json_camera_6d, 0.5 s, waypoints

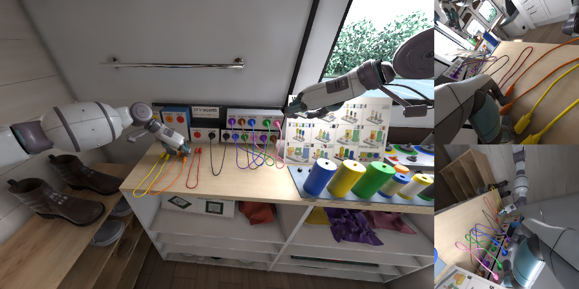R 279 -94 480, 6 26 96, -100 -4 8, 14, tips 24 34 133, 26 82 136, 9 54 93. L -184 49 714, 7 62 78, -98 -11 18, 13, tips 24 -34 133, 26 -81 134, 8 -54 93. Base. Head 0 35. Camera 455, 0 -81 -58
{"right": {"position": [0.279, -0.094, 0.480], "rotation": [-0.057, 0.965, -0.254, -0.996, -0.039, 0.075], "gripper": 0.014, "thumb": [0.024, 0.034, 0.133], "index": [0.026, 0.082, 0.136], "middle": [0.009, 0.054, 0.093]}, "left": {"position": [-0.184, 0.049, 0.714], "rotation": [-0.197, 0.778, -0.596, -0.978, -0.112, 0.177], "gripper": 0.013, "thumb": [0.024, -0.034, 0.133], "index": [0.026, -0.081, 0.134], "middle": [0.008, -0.054, 0.093]}, "base": [0.000, 0.000, 0.000], "head": [-0.002, 0.619]}

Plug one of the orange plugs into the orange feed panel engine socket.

{"right": {"position": [0.278, -0.094, 0.481], "rotation": [-0.057, 0.965, -0.255, -0.996, -0.040, 0.074], "gripper": 0.014, "thumb": [0.024, 0.033, 0.133], "index": [0.026, 0.082, 0.136], "middle": [0.009, 0.054, 0.093]}, "left": {"position": [-0.183, 0.059, 0.715], "rotation": [-0.202, 0.706, -0.679, -0.978, -0.114, 0.173], "gripper": 0.015, "thumb": [0.025, -0.034, 0.134], "index": [0.025, -0.084, 0.136], "middle": [0.008, -0.054, 0.093]}, "base": [0.000, 0.000, 0.000], "head": [-0.001, 0.620]}
